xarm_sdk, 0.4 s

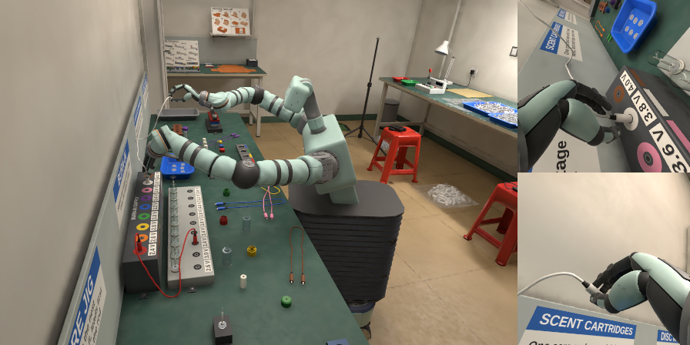R 757 -47 353, 88 28 -39, 46 -28 84, 6, tips 13 30 104, 20 48 105, 5 49 105. L 771 271 159, 36 13 -92, -45 89 -5, 26, tips 13 -20 104, 20 -59 105, 5 -59 105. Base. Camera 325 1381 747, 3 -89 -45, -100 -6 5
right.set_servo_cartesian([756.6, -46.6, 353.0, 114.6, -22.3, 98.0])
right.set_gripper_position(65)
right.move_thumb(12.8, 29.6, 103.6)
right.move_index(20.1, 48.0, 105.4)
right.move_middle(5.1, 48.7, 105.2)
left.set_servo_cartesian([770.6, 270.8, 158.7, -176.7, 22.1, -151.8])
left.set_gripper_position(276)
left.move_thumb(13.0, -20.0, 104.2)
left.move_index(20.0, -58.8, 105.3)
left.move_middle(5.3, -58.9, 105.0)
base.move(0.0, 0.0, 0.0)

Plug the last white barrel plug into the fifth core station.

right.set_servo_cartesian([756.8, -46.5, 352.7, 114.6, -22.4, 98.0])
right.set_gripper_position(0)
right.move_thumb(14.9, 43.7, 98.5)
right.move_index(18.7, 41.0, 102.7)
right.move_middle(4.8, 41.3, 101.8)
left.set_servo_cartesian([761.8, 267.8, 186.4, -176.7, 22.1, -151.9])
left.set_gripper_position(278)
left.move_thumb(12.7, -19.9, 104.6)
left.move_index(20.0, -59.1, 104.9)
left.move_middle(5.2, -59.2, 105.0)
